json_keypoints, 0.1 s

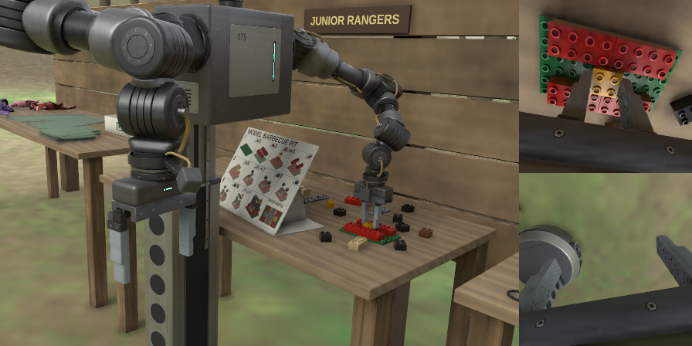R 396 -595 252, 0 0 -100, 0 -100 0, 110. L 318 366 39, 0 0 -100, 98 -21 0, 31. Base. Camera 896 -1069 541, -56 80 -23, 82 58 3
{"right": {"points": [395.9, -595.4, 372.4, 396.0, -530.1, 252.5, 395.5, -660.1, 252.3]}, "left": {"points": [318.4, 365.7, 159.2, 343.3, 360.4, 39.2, 293.5, 371.0, 39.2]}, "base": [0.0, 0.0, 0.000]}

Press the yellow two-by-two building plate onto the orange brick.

{"right": {"points": [396.9, -594.5, 372.6, 396.9, -529.4, 252.7, 396.4, -659.4, 252.5]}, "left": {"points": [318.6, 365.8, 148.1, 328.4, 363.5, 28.1, 308.6, 367.7, 28.1]}}
